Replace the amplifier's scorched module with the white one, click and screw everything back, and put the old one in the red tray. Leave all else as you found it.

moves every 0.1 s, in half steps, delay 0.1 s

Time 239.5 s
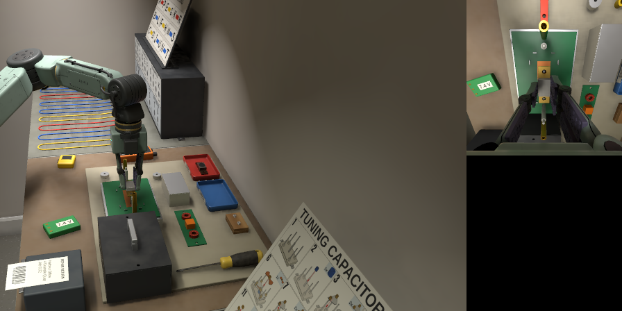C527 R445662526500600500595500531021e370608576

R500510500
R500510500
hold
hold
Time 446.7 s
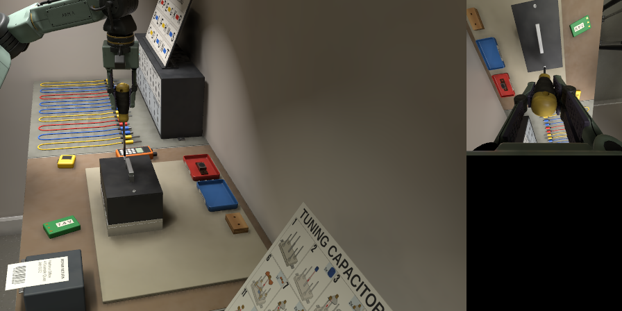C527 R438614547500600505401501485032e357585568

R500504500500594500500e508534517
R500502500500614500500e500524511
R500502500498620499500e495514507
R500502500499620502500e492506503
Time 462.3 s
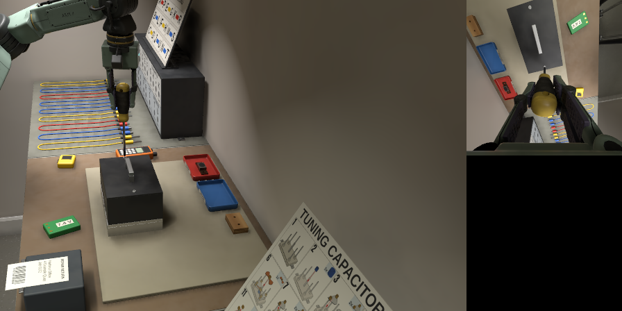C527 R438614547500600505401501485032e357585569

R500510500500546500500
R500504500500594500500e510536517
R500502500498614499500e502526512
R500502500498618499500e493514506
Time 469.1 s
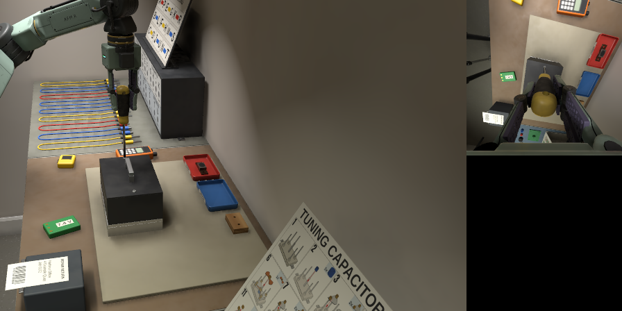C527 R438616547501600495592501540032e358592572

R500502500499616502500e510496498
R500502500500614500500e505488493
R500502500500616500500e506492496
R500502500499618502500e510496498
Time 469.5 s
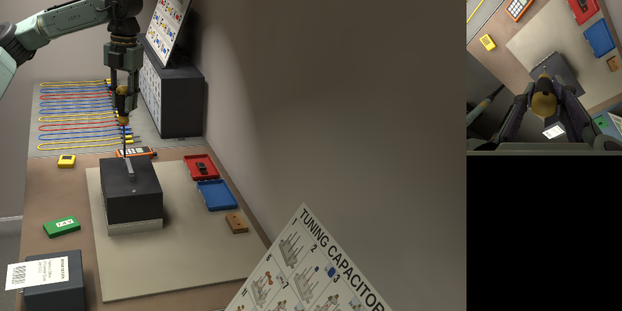C527 R438616547496600497583501445032e360591571

R500502500499616502500e506492496
R500502500500618500500e512508503
R500502500500608500500e517520507
R500502500499566502500
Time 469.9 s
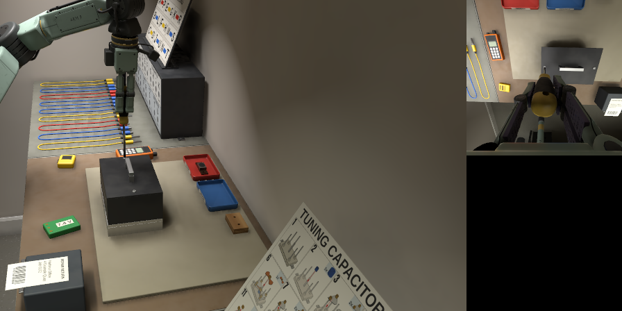C527 R438616547495600501514501401032e363592571

R500502500500526500500
R500502500500506500500
hold
R500502500500500500500
R500500500500492500500
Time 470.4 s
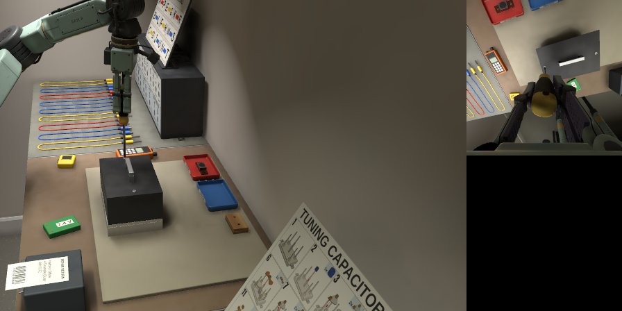C527 R438616547495600501503501400032e364593572

R500498500500486500500e493486495
R500492500
R500482500500496500500
R500478500
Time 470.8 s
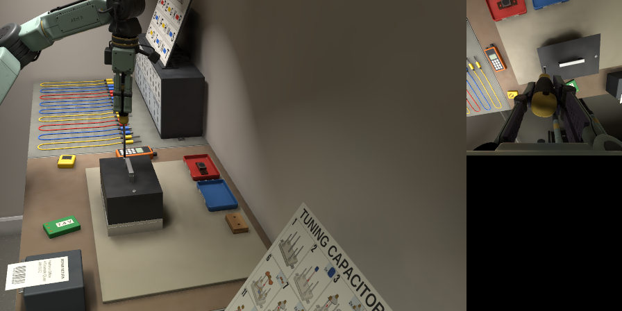C527 R438615547495600501509501400032e363591571

R503480497500494500500e500478489
R522484490500466500500e508464482
R538486482500432500500e520454474
R547492472500412500500e524452469
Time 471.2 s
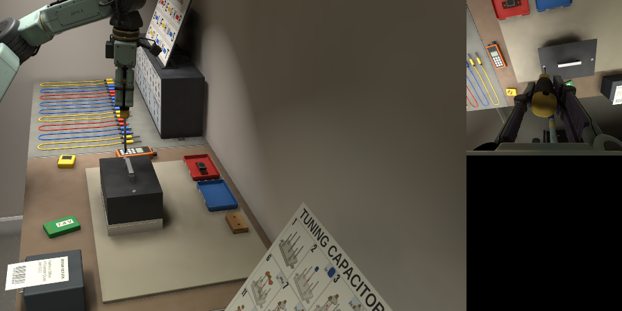C527 R441611545494600499528501404032e366584567

R547498468503402499500e531472479
R543500456503398499500e540492489
R541500441501396498500e546504494
R534500427500400500500e539496486
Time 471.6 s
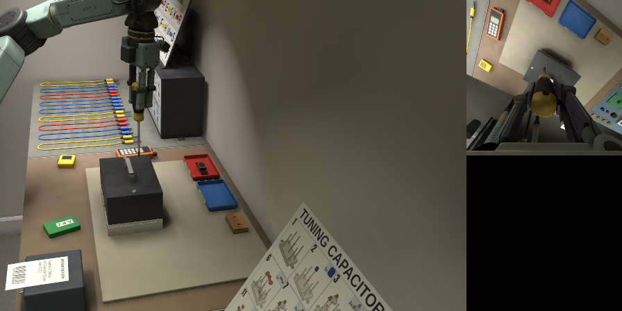C527 R450610539495600497580502440032e372580564

R529500417500400500500e538490482
R528500414501402498500e537488479
R529500408499400497500e551500483
R528502405498400499500e561508481
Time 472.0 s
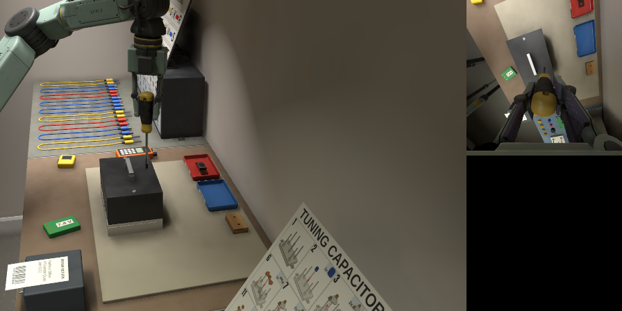C527 R458610519499600496598501520032e384578559

R530504406498402499500e566508474
R535510404502402501500e585522469
R540516408505406504500e593522457
R549530417504416511500e594520445
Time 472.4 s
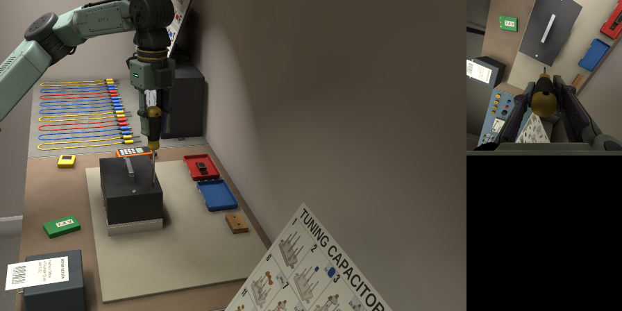C527 R465612498502600497560501580032e401582552

R555546428506428516500e591520435
R561560439506442522500e585520430
R563566449505450524500
R566566452502454525500
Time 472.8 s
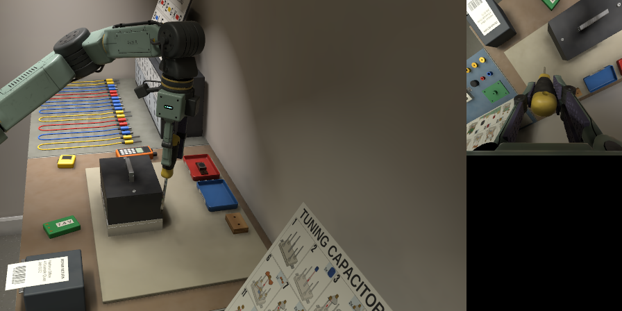C527 R478622483487599500513502599032e421586537

R566566454500456526500e571540422
R563570455497458527500e563542420
R560570456496460524500e558552422
R544564469497472516500e537550449
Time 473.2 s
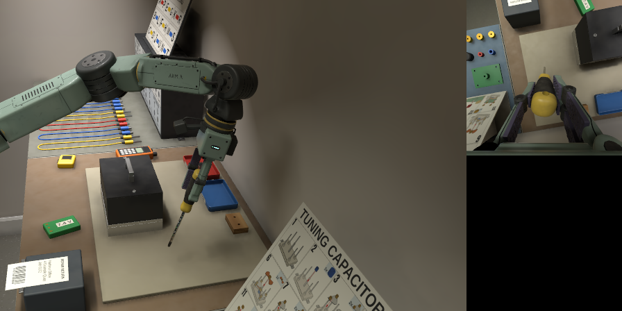C527 R492637473468594493480501598032e435597519

R521558487498486506500e519534486
R506536501498494499500
R501512503
hold
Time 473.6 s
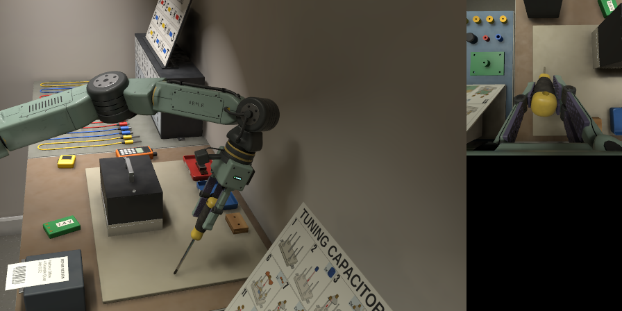C527 R496647470464593488470501595032e438601518

hold
R523512508502500494500
R542526514504500486500
R550538515505500483500
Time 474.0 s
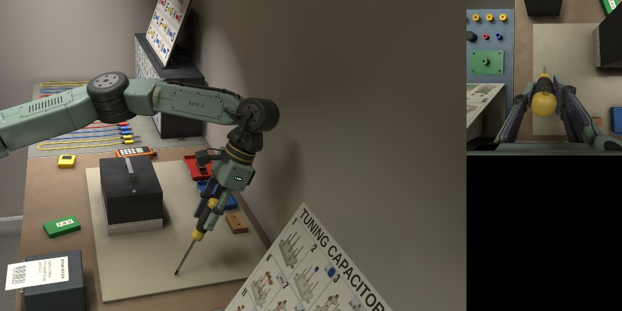C527 R498648471465593488470501596032e438602516

R547542512504500480500
R545548513505498478500
R541554511505498478500e502508512
R537556510504500480500e499508513
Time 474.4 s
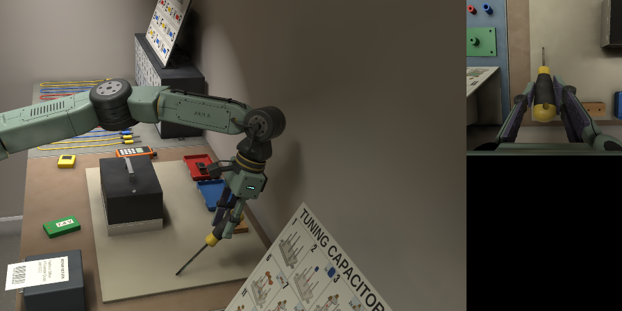C527 R509657474478597493471500596031e440606514

R531556509506500481500
R526558509506500481500
R521558507505500483500
R517560505505500483500
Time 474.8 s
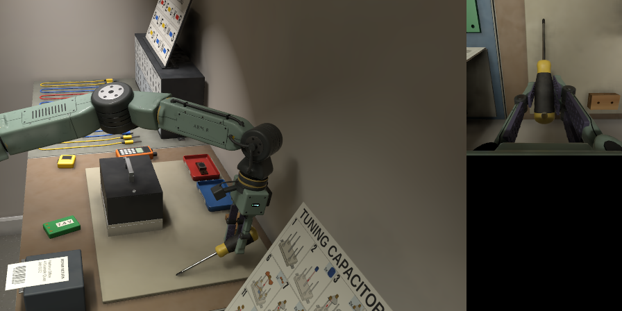C527 R515668476489599496470500596031e440608517

R513560506505500483500
R507538505505502489500
R501514503502502494500e497496507
Re496490505
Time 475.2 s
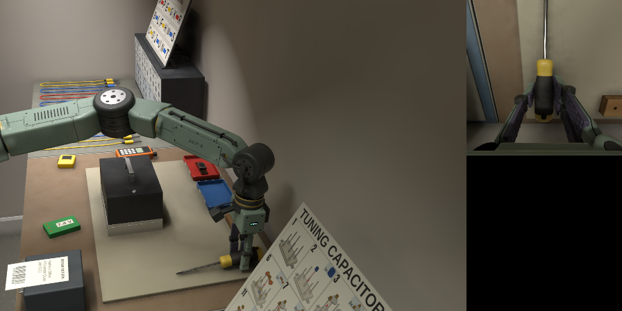C527 R517679476498600499470500595030e439611520

R499500502502502496490
R499502502501502498500
R500502500501500498520
hold
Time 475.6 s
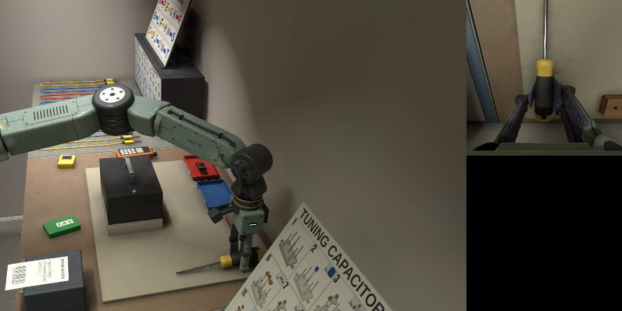C527 R517679477499600499470500595030e439611521

hold
R500500500500502500500
hold
R500500500
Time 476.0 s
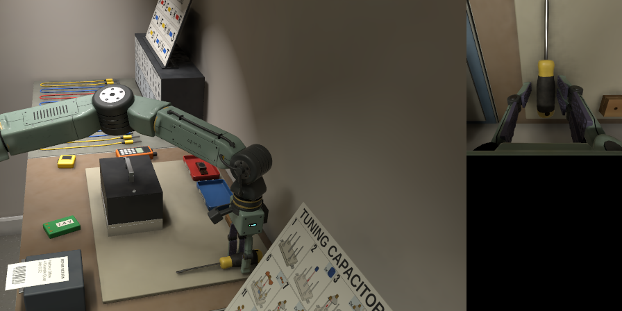C527 R517679476500600500471500596050e439611521

R500494500500500500540
R500466500500500500540
R502434501500500500540
R502420501500500500540
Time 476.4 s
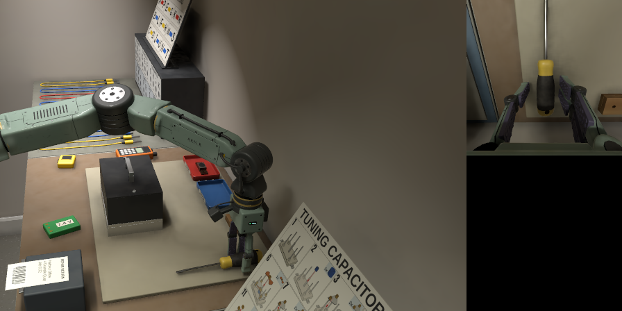C527 R517674476500600500471500596061e438608521

R500418500500500500540e495460487
R500422500500500500540e493460486
R500420500500500500537e494464484
R500422500e498468480
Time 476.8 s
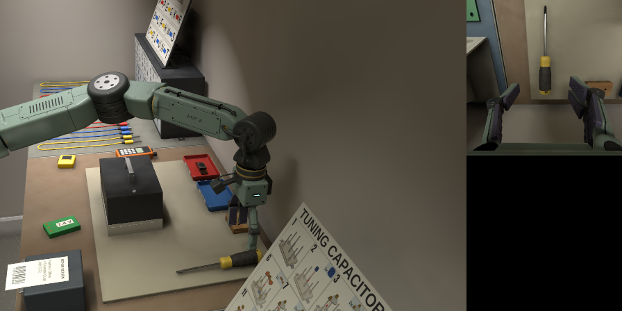C527 R517656477500600500471500596096e437600518

R501426498e497470477
R501456498
R500484500
hold
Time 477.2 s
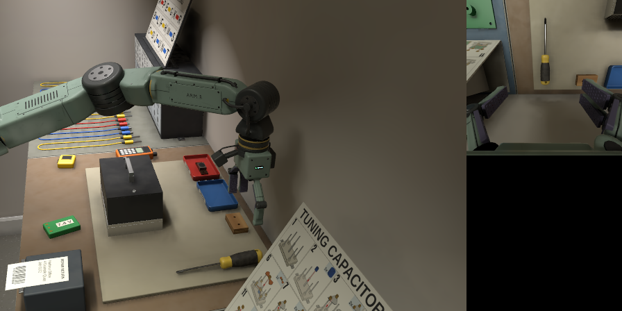C527 R517644476500600500470500596120e437596515

hold
hold
hold
hold
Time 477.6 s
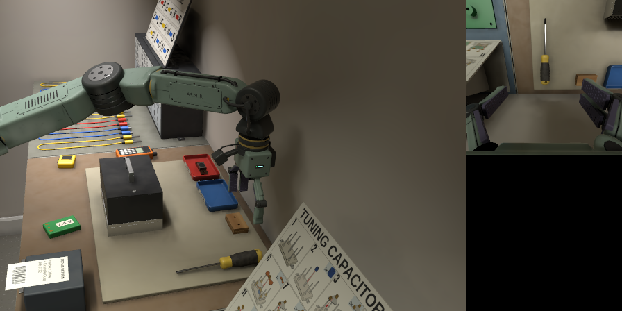C527 R517644477500600500471500596120e437596515

hold
hold
hold
hold
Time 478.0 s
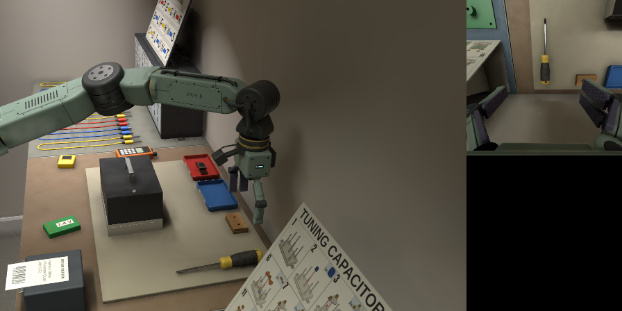C527 R517644477500600500471500596120e437596515

done
